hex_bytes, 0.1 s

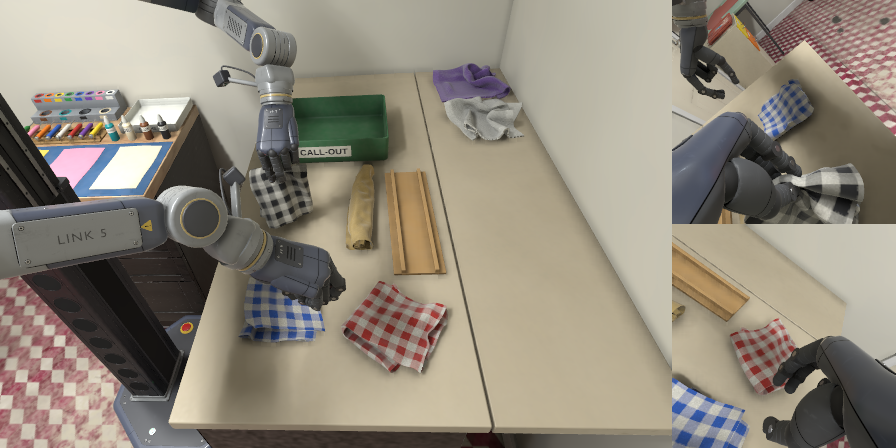R -76 514 384, -1 99 10, 100 1 2, 32, tips 15 23 125, 24 70 126, 6 70 125, -10 41 66, -22 40 59. L -154 501 664, 0 100 0, 2 0 100, 0, tips 14 -35 124, 24 -49 125, 3 -47 125, -10 -43 56, -22 -42 51. Base. Camera 641, -5 70 72, 100 7 0

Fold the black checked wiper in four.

800800800800800800AA68008008008008008008008008008008008008008008008037B37E0800800800FFF800800800800800800800800800800800800800800800800800800
